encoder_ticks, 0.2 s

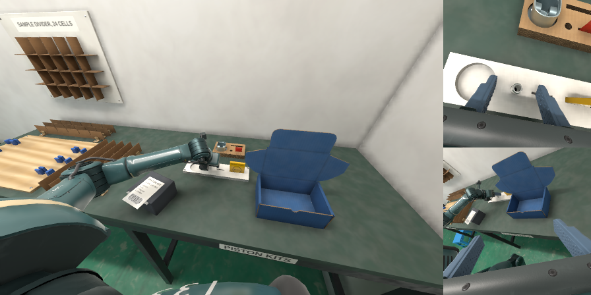R joints -17 58 71 134 -57 91 12, 280 -314 329, 54 67 -52, 56 -74 -37, 110. L joints 53 49 -62 103 -144 75 62, 561 270 41, 56 12 -82, 20 -98 0, 62. Torso joints 403. Base. Head 22 36. Camera 111 33 497, 76 30 -58, 37 -93 0
1858,2708,2855,3572,1402,3081,2179,110,2647,2611,1339,3219,413,2902,2749,62,403,0,0,2048,2296,2452

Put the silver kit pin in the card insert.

1858,2708,2855,3572,1402,3081,2179,110,2648,2611,1339,3220,414,2903,2749,23,403,0,0,2048,2296,2452
